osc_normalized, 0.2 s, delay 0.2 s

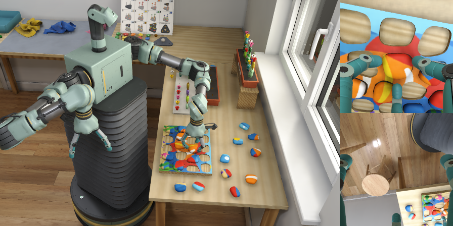R 279 -359 262, 0 0 -100, 17 99 0, 142, tips 0 -82 147, 71 41 147, -71 41 147. L 523 70 45, 0 0 -100, 94 -34 0, 55, tips 0 36 146, 31 -16 146, -32 -17 146. Base. Camera 1037 -974 1181, -42 66 -63, 83 55 2

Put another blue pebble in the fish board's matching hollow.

[0.000, 0.000, 0.000, 0.000, 0.000, 0.000, -1.00, 0.000, 0.000, 0.000, 0.000, 0.000, 0.000, 0.000, 0.000, 0.000, -0.005, -0.003, 0.069, 0.000, 0.000, 0.000, 0.18, 0.000, 0.000, 0.000, 0.000, 0.000, 0.000, 0.000, 0.000, 0.000, 0.000, 0.000, 0.000]
